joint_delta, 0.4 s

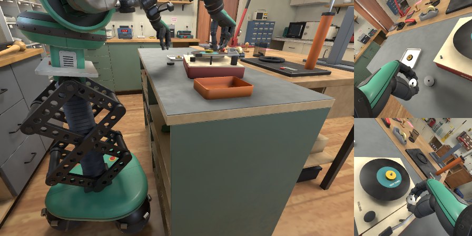R joints 111 71 -95 113 74 -64 39, 538 -253 981, -1 1 -100, 99 15 -1, 16, tips 15 32 124, 23 65 126, 6 60 124, -10 42 56, -22 42 51. L joints 106 28 -93 122 65 -108 125, 434 48 952, 1 -3 -100, -81 -58 1, 16, tips 14 -30 124, 23 -59 125, 5 -63 125, -10 -43 55, -22 -42 50. Torso joints 213. Base. Camera 18 -861 1057, 42 78 -47, 88 -47 1

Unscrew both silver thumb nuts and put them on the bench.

R541468502623406266903485t503525491i498484494m500490496r500500500l501499501 L518514377554485564614485t503476491i498513495m500515494r500500500l500500500 B500500500
